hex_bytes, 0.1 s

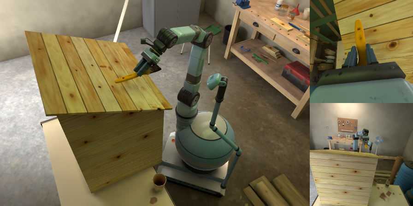R -83 809 978, -65 62 -43, -46 12 88, 28. Camera 2365, 0 73 68, 100 0 0

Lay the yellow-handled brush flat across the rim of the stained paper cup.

7BA6DF8378797EB766FD6
